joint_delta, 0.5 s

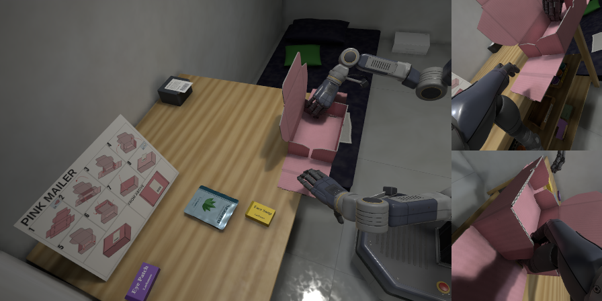R joints 21 28 -21 74 51 -77 -98, 563 -132 800, 44 6 -90, 2 100 7, 0, tips 20 42 122, 20 54 126, 5 50 124, -12 46 120, -27 47 109. L joints 14 13 20 95 44 -92 -69, 463 261 823, 17 -16 -97, -71 66 -24, 96, tips 15 37 106, 21 -130 107, 4 -131 108, -13 -131 104, -31 -125 83. Torso joints 565. Base. Camera 474 750 1613, 34 -56 -76, -91 -38 -14

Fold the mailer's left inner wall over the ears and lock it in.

R498492498479493516486501t501532482i499476488m500491495r500499499l500500500 L564372574438757490276500t500500500i500500501m500500500l500500500 T499 B500500500
